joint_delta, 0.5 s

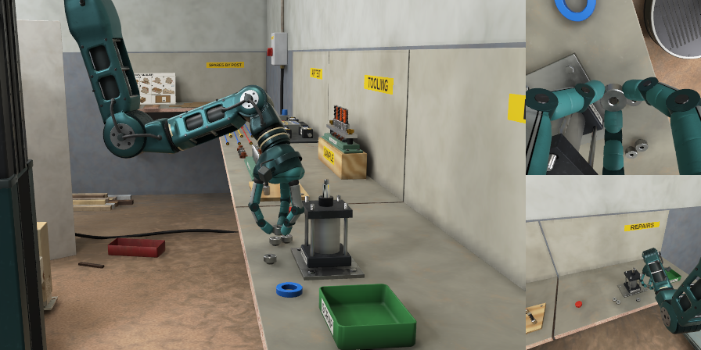R joints 19 7 103 -24 -79 -143, 433 -166 101, -1 1 -100, -53 85 1, 20, tips 0 -18 152, 16 9 153, -16 9 152. Torso joints 822. Base. Camera 192 -1298 433, 18 96 -20, 98 -18 -1

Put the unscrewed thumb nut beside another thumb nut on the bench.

R502473350461654601485t500511495i487492493m513493493 B500500500
